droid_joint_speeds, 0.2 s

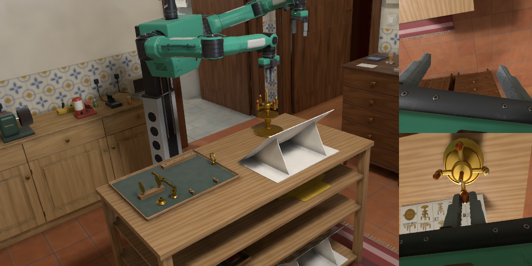R joints 92 4 -96 80 -87 85 -83, 582 96 299, -1 0 -100, 36 93 -1, 14. L joints 107 57 -90 85 -82 104 -101, 623 420 483, 0 0 -100, -77 64 0, 110. Torso joints 753. Base. Camera 1444 -1738 902, -54 74 -40, 83 55 -10

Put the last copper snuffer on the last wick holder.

[-0.29, -0.38, -0.15, -0.61, -0.16, -0.20, -0.20, 1.00, 0.00, 0.00, 0.00, 0.01, 0.00, 0.00, 0.01, 0.00, 0.000, 0.000, 0.000, 0.00]
